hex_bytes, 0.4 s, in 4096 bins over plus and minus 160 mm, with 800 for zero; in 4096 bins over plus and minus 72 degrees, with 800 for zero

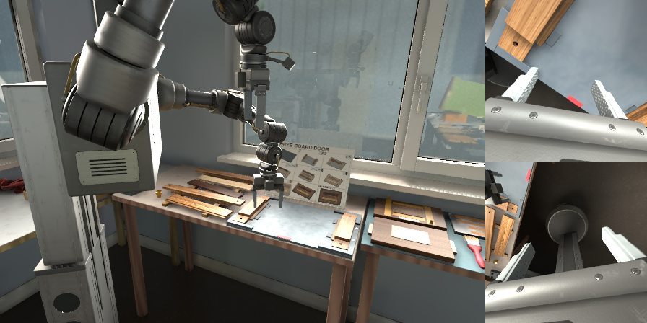R 28 116 735, 0 100 0, 22 0 -98, 110. L 100 499 1025, 1 100 1, 100 -1 2, 87. Base. Camera 593, 0 30 95, 100 0 0

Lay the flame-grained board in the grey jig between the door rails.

800800800800800800000A3C3D07FB7F780361A35E800800800
